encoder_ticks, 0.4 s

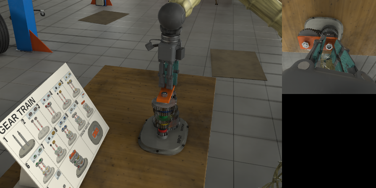R joints 126 29 67 108 -61 -77 -88, 660 -13 206, 0 1 -100, -38 -92 -1, 29. Torso joints 512. Base. Camera 656 968 688, 9 -87 -48, -99 -11 1
3478,2378,2806,3272,1352,1169,1041,29,512,0,0,2048

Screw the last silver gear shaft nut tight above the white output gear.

3478,2377,2806,3271,1353,1170,1041,7,512,0,0,2048
